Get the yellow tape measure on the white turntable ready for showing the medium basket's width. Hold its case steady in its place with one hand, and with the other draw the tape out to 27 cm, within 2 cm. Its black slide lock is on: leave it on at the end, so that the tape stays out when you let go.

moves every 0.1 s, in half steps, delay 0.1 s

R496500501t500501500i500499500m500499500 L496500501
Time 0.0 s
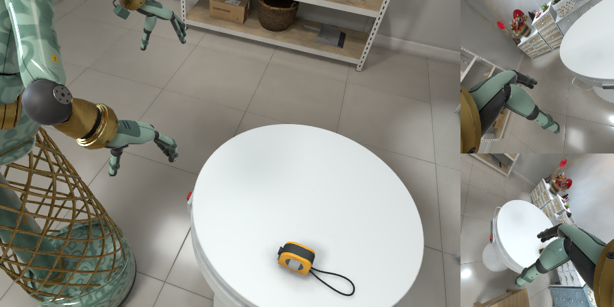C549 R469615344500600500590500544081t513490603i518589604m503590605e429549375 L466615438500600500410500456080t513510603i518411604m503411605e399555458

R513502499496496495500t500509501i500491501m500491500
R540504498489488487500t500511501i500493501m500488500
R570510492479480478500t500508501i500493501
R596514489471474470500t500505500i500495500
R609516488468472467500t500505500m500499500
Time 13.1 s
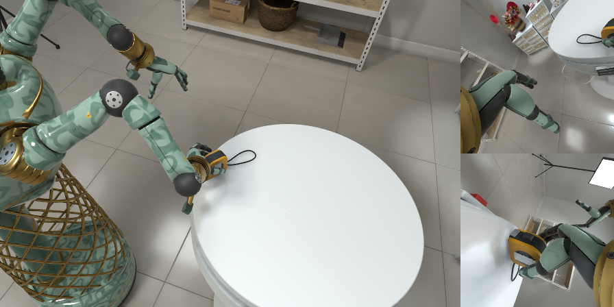C549 R500671393564560547441500581061t513502605i518575606m503575606e453608378 L466652439500600500410500456080t513510603i518411604m503411605e399592458

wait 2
R496498500i499500500
R493496498t500501500
R490494497
R484490493
R472490483
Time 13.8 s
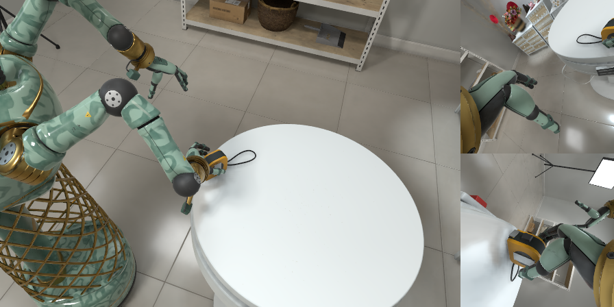C549 R499670392564560547441500581064t513501605i518577606m503577605e452608378 L466652439500600500410500456080t513510603i518411604m503411605e399592458

R456496470501498497500
R447504463503498497500
R442512460505498496500
R448512464502498495500e507496467
R459510473501498497500e504494466
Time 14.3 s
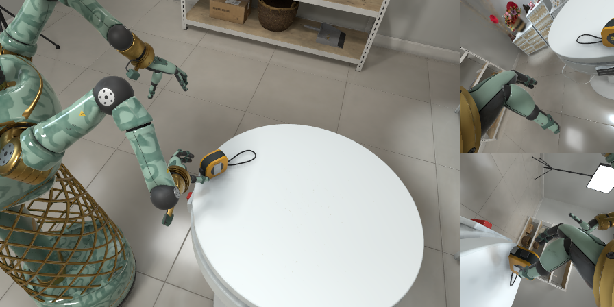C549 R488670384566557549440499580063t513501605i517577606m503577605e452605374 L466652438500600500410500456080t513510603i518411604m503411605e399592458

R475508484502498499500
R487504494
R496500500
hold
hold
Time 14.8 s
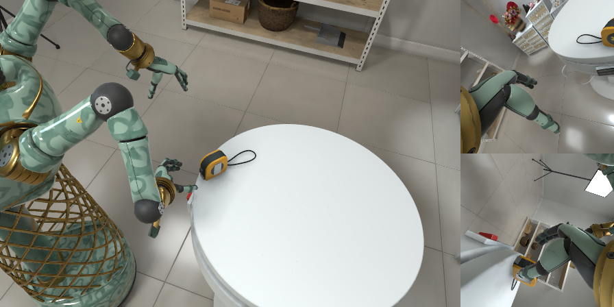C549 R482672380566556550440499580063t513501605i517577606m503577605e452604369 L466652439500600500410500456080t513510603i518411604m503411605e399593458

Ri500501500m500499500
Rt500497500i499504500m500490499
Rt500493500i497508500m501469484
Rt500490499i496510498m501463468
Rt500491498i496508498m501471464
hold
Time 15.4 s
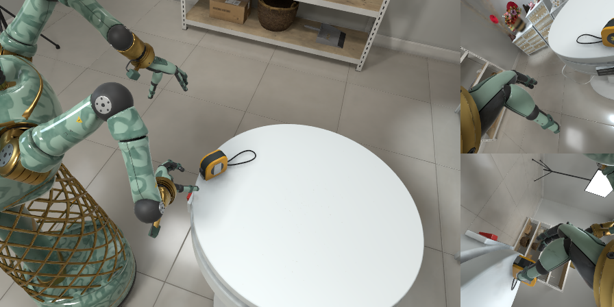C549 R482672380566556550440499580059t513495605i515585605m504549591e452604369 L466652439500600500410500456080t513510603i518411604m503411605e399593458

Rt500497499
Rm501498494
Rm501500495
L497500499
L503504492495500498500
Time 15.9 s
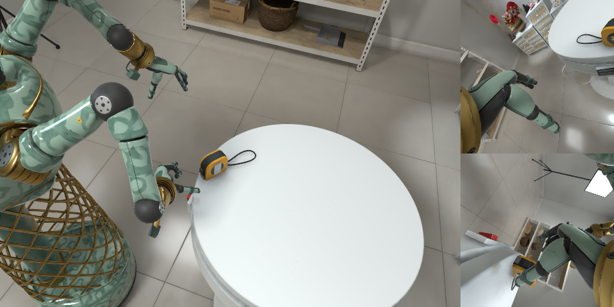C549 R482672380566556550440499580061t513489603i513589604m505536564e452604369 L466652439500600500410500456080t513510603i518411604m503411605e399593458

L515510477487502494500e521518505
L527516459479502491500e533532509
L540522442468500489500e544546509
L548524430456498487500e549560509
L550524423447494486500e551572510
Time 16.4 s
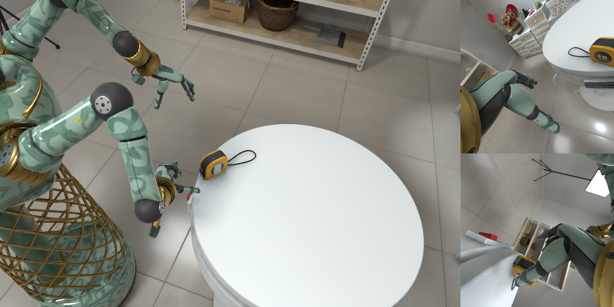C549 R482672380566556550440499580061t513489603i513589604m506537562e452604369 L473656429505599485410498457080t513510603i518411604m503411605e405598459

L550524423439488487500e549580509
L550520429436484490500e543588507
L546518442435480493500e537592503
L542520458437476497500e528588500
L537520473444476500500e518584497
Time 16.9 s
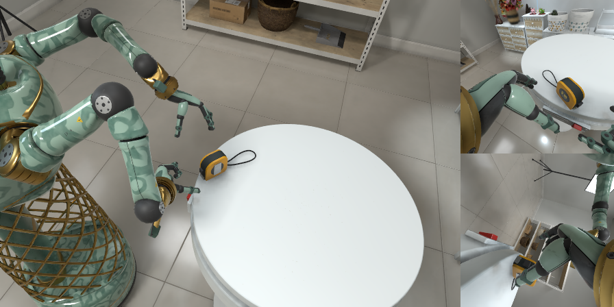C549 R482672380566556550440499580061t513490603i513589604m506537562e452604369 L488661408519576437415481451080t513510603i518411604m503411605e417619461

L529520487453478501500e511568496
L520520497464480501500e507554495
L511514500477486502500e504538494
L504506499487494501500
hold
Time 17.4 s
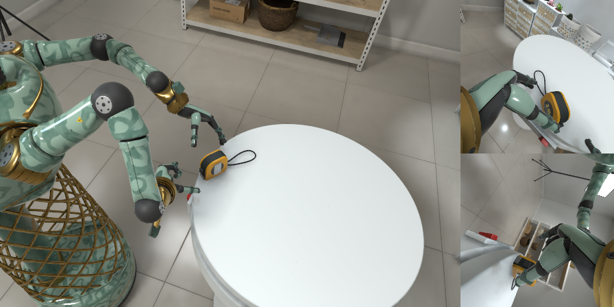C549 R482672380566556550440499580061t513490603i513589604m506537562e452603369 L497665404532547418425460447080t513510603i518411604m503411605e419635461

hold
L494500502
hold
Rt500508500i500492501 L497502497t500497501i500502501m500501500
Rt500514496i500488497 L499508487t500487503i500508502m500505500
Rt500517489i500488494 L504514477t500495501i500503501m500502500
